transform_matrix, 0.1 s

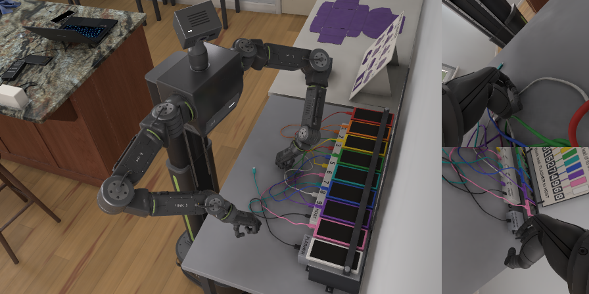R 405 -264 139, 28 -20 -94, 59 81 0, 16, tips 14 20 90, 14 59 91, 5 37 62, -8 33 56, -18 33 50. L 284 155 -2, 8 -12 -99, 83 56 0, 0, tips 14 -33 91, 16 -43 91, 5 -38 53, -8 -35 47, -18 -35 43. Base. Camera 918 -864 1370, -49 51 -71, 79 60 -11
right matrix: -0.758 0.590 0.278 0.405 0.555 0.807 -0.202 -0.264 -0.343 0.001 -0.939 0.139; gripper: 0.016; thumb: 0.014 0.020 0.090; index: 0.014 0.059 0.091; middle: 0.005 0.037 0.062; ring: -0.008 0.033 0.056; little: -0.018 0.033 0.050
left matrix: -0.553 0.829 0.077 0.284 0.821 0.559 -0.115 0.155 -0.139 -0.001 -0.990 -0.002; gripper: 0.000; thumb: 0.014 -0.033 0.091; index: 0.016 -0.043 0.091; middle: 0.005 -0.038 0.053; ring: -0.008 -0.035 0.047; little: -0.018 -0.035 0.043
base: 0.000 0.000 0.000

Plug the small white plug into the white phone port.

right matrix: -0.758 0.590 0.278 0.405 0.555 0.807 -0.201 -0.264 -0.343 0.002 -0.939 0.139; little: -0.018 0.033 0.049
left matrix: -0.588 0.804 0.089 0.277 0.796 0.594 -0.113 0.163 -0.144 0.005 -0.990 0.000; thumb: 0.016 -0.045 0.083; index: 0.019 -0.032 0.083; middle: 0.005 -0.037 0.053; ring: -0.009 -0.036 0.047
